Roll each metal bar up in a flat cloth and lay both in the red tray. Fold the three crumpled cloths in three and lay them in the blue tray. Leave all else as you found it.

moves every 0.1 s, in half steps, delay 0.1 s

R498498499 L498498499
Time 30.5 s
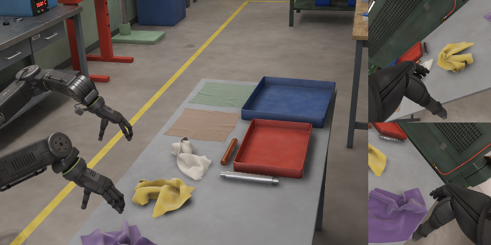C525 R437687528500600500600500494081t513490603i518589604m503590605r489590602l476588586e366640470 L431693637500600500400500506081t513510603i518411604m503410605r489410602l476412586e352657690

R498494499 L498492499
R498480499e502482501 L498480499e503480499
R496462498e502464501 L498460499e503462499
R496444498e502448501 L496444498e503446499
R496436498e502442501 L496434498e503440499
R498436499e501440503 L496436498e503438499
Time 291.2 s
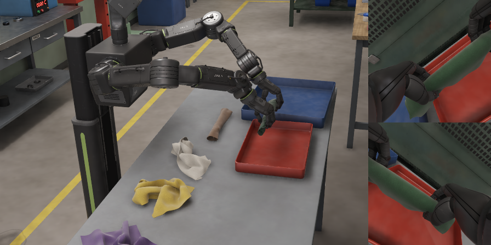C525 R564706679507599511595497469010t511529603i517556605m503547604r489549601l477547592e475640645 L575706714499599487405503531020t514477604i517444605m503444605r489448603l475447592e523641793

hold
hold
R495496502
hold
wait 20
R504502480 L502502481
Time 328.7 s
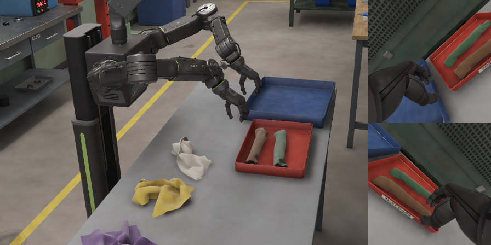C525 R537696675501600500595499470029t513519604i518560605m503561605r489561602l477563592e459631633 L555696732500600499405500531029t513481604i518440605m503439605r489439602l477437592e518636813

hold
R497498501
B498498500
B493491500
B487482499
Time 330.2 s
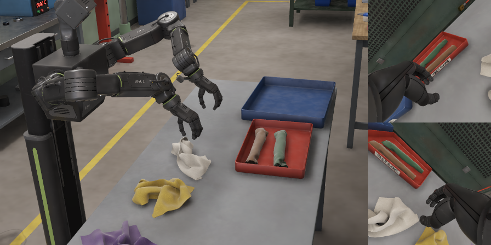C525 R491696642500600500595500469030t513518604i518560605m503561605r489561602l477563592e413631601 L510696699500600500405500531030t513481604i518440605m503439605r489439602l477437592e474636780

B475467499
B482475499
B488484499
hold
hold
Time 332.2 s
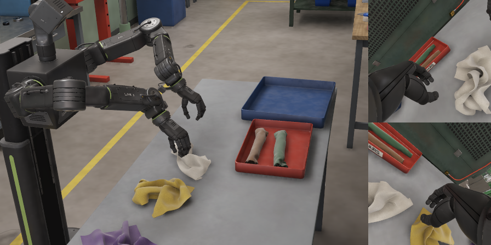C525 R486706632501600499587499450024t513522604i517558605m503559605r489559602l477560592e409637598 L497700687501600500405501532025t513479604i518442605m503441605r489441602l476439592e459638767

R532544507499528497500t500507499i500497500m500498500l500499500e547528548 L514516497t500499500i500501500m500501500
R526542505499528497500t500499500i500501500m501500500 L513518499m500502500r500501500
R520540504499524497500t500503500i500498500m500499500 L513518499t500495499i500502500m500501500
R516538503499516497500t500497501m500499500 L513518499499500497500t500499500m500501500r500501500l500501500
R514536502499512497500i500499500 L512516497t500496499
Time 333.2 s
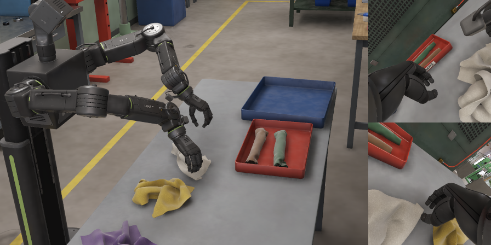C525 R496723634502600497570497429021t513523605i517556605m503556605r489557602l477558592e421649611 L504708686503600499405503531017t513474604i518445605m503443605r489444602l477442592e461643765

R500518500 Li500498501
L497500501i500497501m500500501
R498502499500502500500
hold
Lt500501500
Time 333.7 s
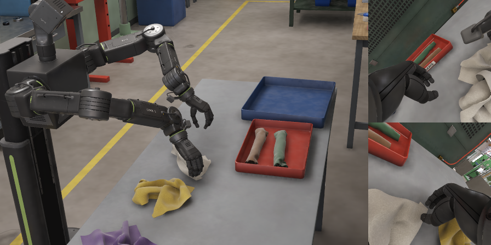C525 R496727634502600498567497426020t513523605i517555605m503555605r489556602l477558592e422652613 L505708686503600499405503531019t513476605i518445606m503444605r489444602l477443592e461644765

hold
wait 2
L497498497
R498500499
hold
hold
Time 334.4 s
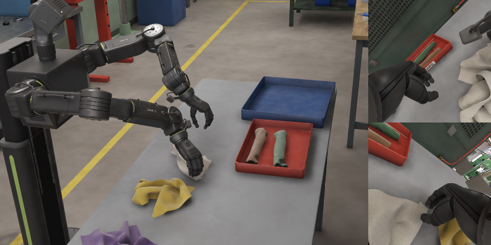C525 R496727634502600498567497426020t513523605i517555605m503555605r489556602l477558592e422652613 L505708686503600499405503531020t512477605i518444606m503445605r489444602l477443592e461644764

R496498498
hold
hold
R497502501
R497506501
R497510501
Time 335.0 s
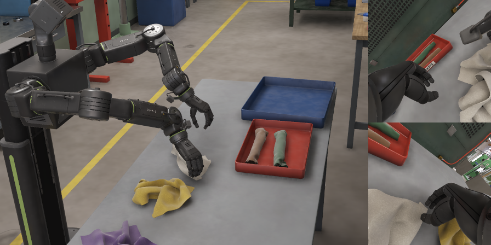C525 R496727634502600498567497426020t513523605i517555605m503555605r489556602l477558592e422652613 L505708686503600499405503531020t512477605i518444606m503445605r489444602l477443592e461644764

R497510501
R497512501502500501500
R497512501
R496512500
R496510500
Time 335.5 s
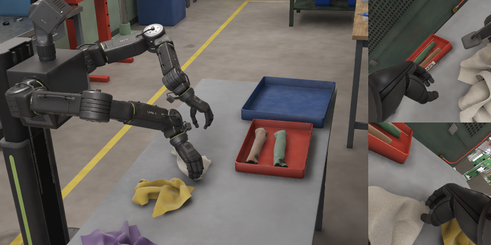C525 R496730634502600498567498426020t513523605i517555605m503555605r489556602l477558592e423653613 L505708686503600499405503531020t512477605i518444606m503445605r489444602l477443592e461644764

hold
hold
R498504499
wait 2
Rt500501500i500499500m500499500r500498500l500498500
Rt500504499r500495500l500494500
Rt501509497i500496499m500498499r500495500
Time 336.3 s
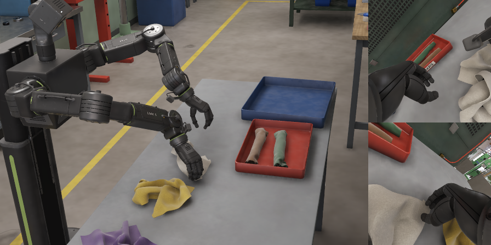C525 R496730634501600499567498426019t513524604i517555605m503555605r489556602l477558592e423654613 L504708686503600499405503531020t512477605i518444606m503445605r489444602l477443592e461644764

Rt501513496i500494498m500497499r500496500
hold
Ri500496499
Rt500503500m500499500r500499500l500499500
Ri500498500m500499500r500499500
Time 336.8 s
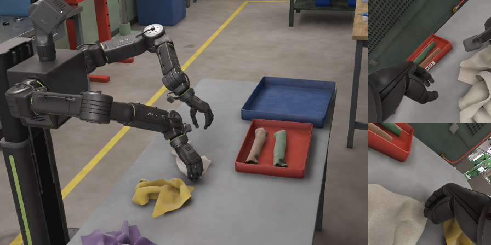C525 R496731634502600498567498426001t514537600i517549603m503552604r489550602l477552592e423654613 L505708686503600499405503531020t512477605i518444606m503445605r489444602l477443592e461644764

Rm500499500r500499500l500498500
Rt499491504i500502502m500500502r500501500l500501500
Rt499495502i500504501m500502501r500499500l500499500
Rt500501500i500501500m500500501r500498500
Rt501508497i500497499m500498499r500497500l500497500
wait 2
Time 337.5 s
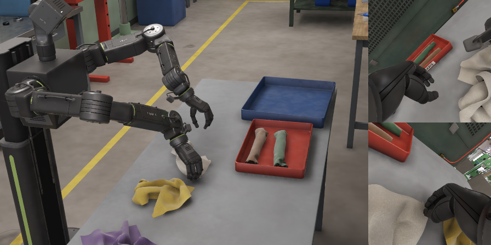C525 R496731634502600498567498426000t513537602i517549604m504550604r489548602l476550592e423654613 L505708686503600499405503531020t512477605i518444606m503445605r489444602l477443592e461644764

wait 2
Rt499492504i500500502m500499502r500501500l501501500
hold
Rt499493502i500503501m500502501r500499500l500499500
Rt500504499i500499499m500499499r500496500l500496500
Rt501509497i500496498m500497499r500495500
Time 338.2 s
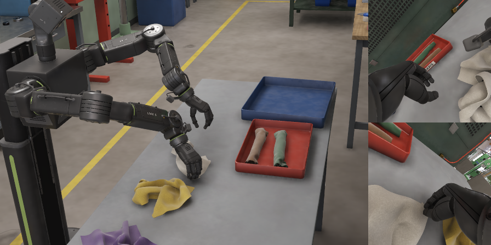C525 R496731634502600498567498426000t513535604i517547605m503548605r489548602l477549592e423654613 L504708686503600499405503531020t512477605i518444606m503445605r489444602l477443592e461644764

Rt501509497l500497500
Rt501509497i500495499
hold
Rm500499499
Rt502507497m500498499
Rl500499500
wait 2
Rt500498502i500497500m500497501r500495500l500496500
hold
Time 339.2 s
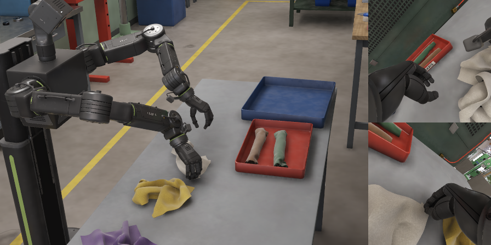C525 R496731634502600498567498426000t512540602i518546605m503545604r489543602l476544592e423654613 L504708686503600499405503531020t512477605i518444606m503445605r489444602l477443592e461644764

Rt500499502i500497501m500496501
Rt501503501i500496500m500495500
Ri500494499m500494500
Ri500497499m500498499
Rt501509497i499492497m501496498
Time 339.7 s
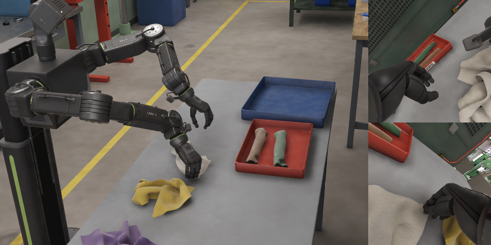C525 R496730634502600498567498426000t512537605i518545606m503541606r489538602l476540592e423654613 L504708686503600499405503531020t512477605i518444606m503445605r489444602l477443592e461644764

Rt502515494i498490496m501495497
R496500500502498501500t502517494i498489496m501494498e503498503
R496492498500494500500e498488499
R497484497500490500500t503517494
R497478497500488500500
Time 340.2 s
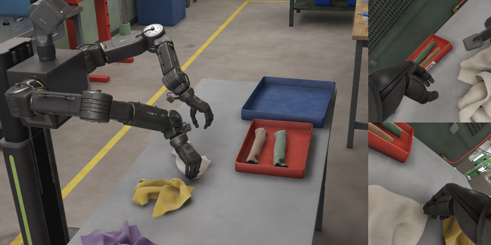C525 R496730634501600499568498427000t511538605i517542606m504540606r489538602l476540592e423653613 L505709686503600499405503531020t512477605i518444606m503445605r489444602l477443592e461644764

R496476498500488500500
R496478498500488500500
R496482498502486501500 L498500499498498499500
R497486497503480499500 L497500497498494499500
R497490497503474497500t501499499i501498499m499502499r500504500l501504500 L497502492500492500500
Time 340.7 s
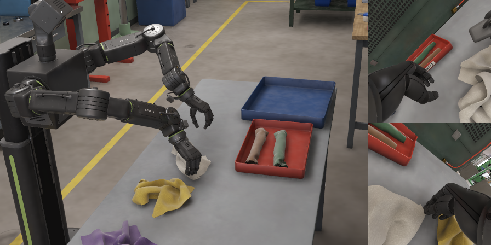C525 R496726634501600499574498433000t512538605i517543606m504539606r489538602l476540592e421650610 L505708686503600499405503531020t512477605i518444606m503445605r489444602l477443592e461644764

R495492496505472498500 L496504485501490498500
R496492494505470498500i501498499r500504500l500503500 L494508478501490498500e506500466
R494492493505470498500t501502499i500497499 L494512473500490500500
R494492493505470498500t501505499i500496499m500499500 L495514472500490500500
R494494493505470498500 L494518469500490500500
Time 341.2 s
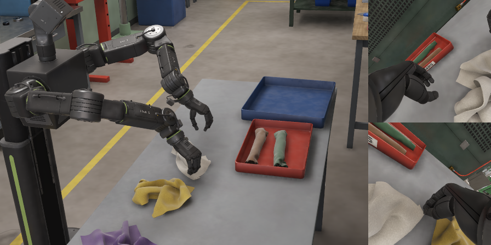C525 R496725633502600502586499448000t512536604i518544606m503541605r489542602l477544592e417649605 L504710683503600499403503524020t512477605i518444606m503445605r489444602l477443592e462644760

R496494494505470498500t500503499i500497499 L493518466500488500500
R497494492505470498500t500501499m501500500e483496479 L493520466500488500500
R495496491505470498500i499498499 L494520465500490500500
R495496491506472496500t500502499 L495522467501490498500
R495496491506472496500t500504498i499497499 L494522469499490497500
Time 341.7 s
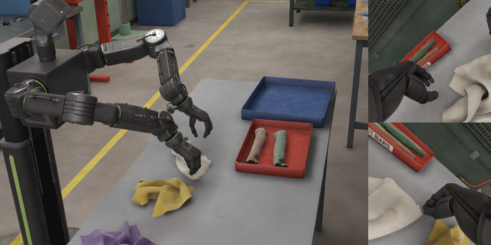C525 R495724632503600506595499468000t512536604i518543606m504541605r489542602l477544592e413648599 L503714676503600500401503517020t512477605i518444606m503445605r489444602l477443592e463647751

R495496491505470498500t500505498m500499499 L494522473498490499500
R494498493503476497500i500496499 L494522478498488499500
L495524482500486500500
R496498500501494498500 L496524485500486500500
R497498501 L496528485500484500500e498516464
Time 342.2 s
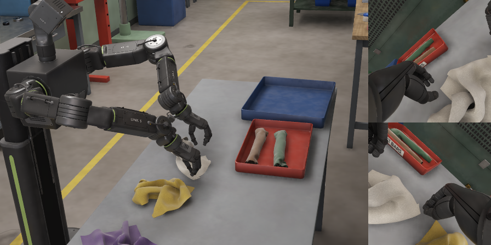C525 R495723630503599510599498485000t512537604i518543606m504541605r489542602l477544592e410649595 L503719670503600499400503509020t512477605i518444606m503445605r489444602l477443592e464650744

Rt500504499i499497499 L495530487500484500500
L494530489501484498500
Rt500503499 L497526492501486498500
Ri500498499m499500500
L498506499
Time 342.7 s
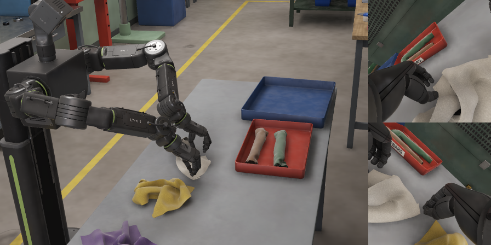C525 R495723630503599510599498486000t512537604i518543606m504541605r489542602l477544592e409649595 L502725668503600500400503498020t512477605i518444606m503445605r489444602l477443592e463654737

hold
Ri500497499
Rt500503499m501499500
hold
Ri499497499
L499498502
R498500504
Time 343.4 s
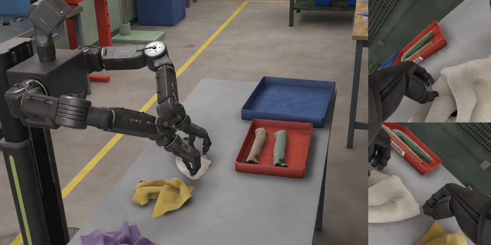C525 R495723630503599510599498486000t512537604i519543606m504541605r489542602l477544592e409649595 L502726667504600500400504496020t512477605i518444606m503445605r489444602l477443592e463654736

hold
L499500502
hold
R497498501
hold
R497498501500498500500
R499498502498488499500t500501499i500499500m500501500r500501500l500502500
R500500504496478498500t500497500i500502500m500503500r500503500l500503500
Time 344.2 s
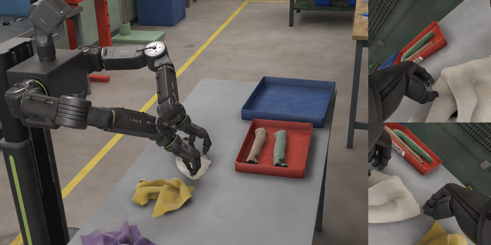C525 R495724630503599510599498486000t512537604i518544606m504541605r489542602l477544592e409649595 L502726667504600500400504496020t512477605i518444606m503445605r489444602l477443592e463655736

R502500505496470500500t500492500i501507500m500508500r500507500l500505500 L497500501499500502500
R502502505496466500500t499495500i500505501m500504500r500503500l500503500 Lt500501500i500499500m500499500r500499501l500499500
R503502503496466500500t500492500i500508500m500507500r500507500l500506500
R502502505494464498500t500497500i499503499m500502500r500502500l500503500e505504504 L498500504r500499500
R502500505494466498500t500495501i499504499m500506500r500506500l500506500
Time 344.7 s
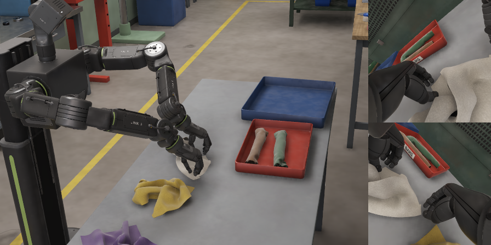C525 R495724631501600508600498506005t512530604i519549607m504547605r489547602l477549592e410650595 L502726667503600500400503496021t512477605i518444606m503444605r489443602l477442592e463655736

R502500505494464498500t500498500i499502499m500503500r500503500l500503500
R502502505494466498500t500496500i500504500m500505500r500505500l500505500 L497500501
R502502505496464498500t501498500i500501500m500502500r500502500 L497502501
R501502503494466498500t501496500i500503500m500504500r500504500l500504500 L497502501499500502500
R500502504494464498500 Lt500501500m500499500l500499500
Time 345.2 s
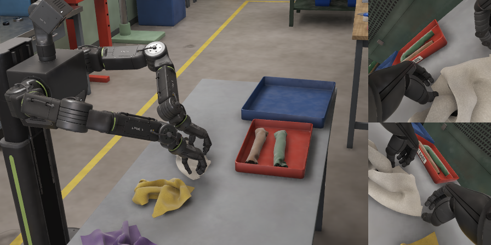C525 R496725631501600504595497530016t512525604i518554606m504554605r489554602l476556592e410652595 L502727668503600500400503496022t512478605i518444606m503444605r489443602l477442592e463655736

R500502504494464498500t500496500i500504500m500504500r500504500l500504500
R502502505496466498500 L497500501
R500502504498476499500
hold
R499498502498496499500
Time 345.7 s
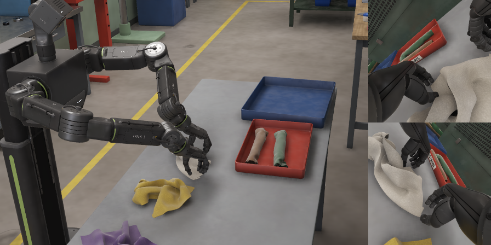C525 R497725632502600502586498552024t512521604i518558606m504558605r489558602l476560592e410659595 L502727667502600500400502496023t512479605i518444606m503443605r489443602l477441592e463655737

hold
hold
hold
R492504508 L499500502
R489508510
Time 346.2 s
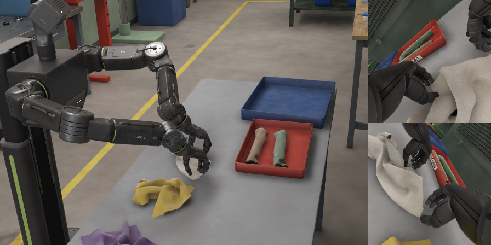C525 R497725632502600501585498553025t512521604i518558606m504558605r489558602l476560592e410660595 L502727667502600500400502496023t512479605i518444606m503443605r489443602l477441592e463655737

R488512512 L499502502
R491512511 L499504502
R494514508 L497506501
R495514507 L497508501
R497514503501500498500 L497510501
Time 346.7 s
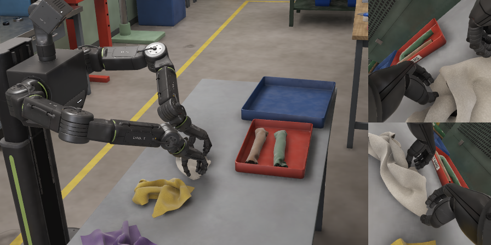C525 R496728634502600501585498553025t512521604i518558606m504558605r489558602l476560592e410660595 L502728667502600500400502496023t512479605i518444606m503443605r489443602l477441592e463656736

R497514501 L499512502
R497514501502500496500 L499514502
R497512501 L499514502
R497508501 L497512501
L497506501
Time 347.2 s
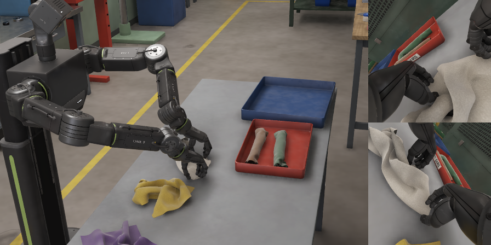C525 R496731634503600502585496553024t512521604i518558606m504558605r489558602l476560592e410662594 L502731667502600500400502496023t512479605i518444606m503443605r489443602l477441592e463657736

hold
Li500499500
Lt501501500
hold
Rt500502500i500498499r500496500l501495500 Lt501497499i500503499m500501499r500504500l500505500
Rt501508499i500495499m500498500r500494500l501494500 Lt501490498i500506499m500503499r500506500l500507500
Rt501514497i500492498m500497499 Lt502483496i500509498m500505499
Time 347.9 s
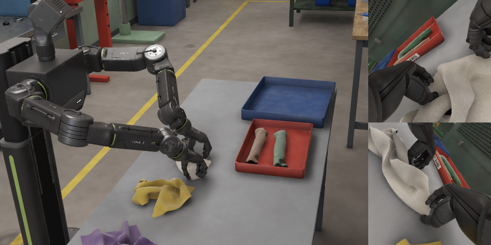C525 R495731634504600502585496553024t512521604i518557605m504558605r489557602l477558592e410662594 L502731667502600500400502496021t512477604i518444605m503443605r489445602l477443592e463658736

Rt502518495i499491498m500496499l500497500 Lt502484496i500508498m500504499
Rt501512496m500497499r500497500l500498500 Li500507498m500504499r500502500
R497504501500500500500t501509497i500493499m500497500l500498500 Lt500494498i500505499m500503500r500503500l500502500
Ri500494499m500497500r500498500l500498500 Ll500503500
Rt501507498r500498500l500498500 Lt500497499i499504499m500502500r500503500
